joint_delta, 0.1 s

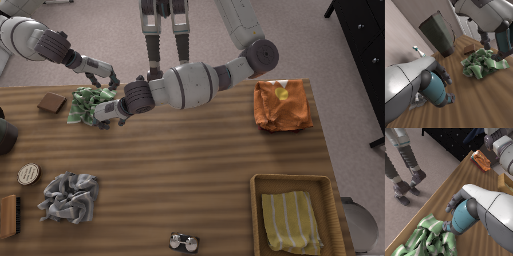R joints 60 62 -42 135 83 -83 -36, 447 -203 899, 4 -22 -97, -11 97 -23, 30, tips 21 33 153, 30 83 155, 6 83 154. L joints 84 30 -68 106 79 -54 -20, 632 -129 898, 1 -21 -98, -11 97 -21, 30, tips 21 -33 153, 30 -83 155, 6 -83 154. Torso joints 443. Base. Camera 989 235 1641, -41 -6 -91, -2 100 -6

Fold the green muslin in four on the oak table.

R491507485517503486453501t500500500i500500500m500500500 L486481495498508511469499t500500500i500500500m500500500 B500500500
